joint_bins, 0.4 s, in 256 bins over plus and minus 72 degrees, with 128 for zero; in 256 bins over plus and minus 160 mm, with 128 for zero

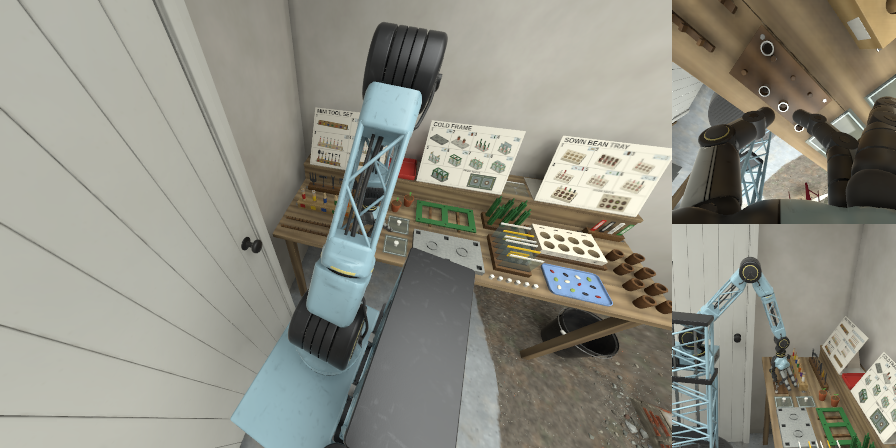R joints 88 33 9 127 -13 21 60, 149 -502 66, 1 0 -100, -63 -78 0, 24, tips 0 -25 176, 30 118 163, 0 22 178, -30 119 162. Torso joints 564. Base. Head -63 49. Camera -25 133 873, 30 -59 -75, -89 -45 0

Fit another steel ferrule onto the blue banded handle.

128 131 127 128 125 125 131 40 128 128 128 128 131 126 128 128 128 128 131 126 128 128 128 128 128 128
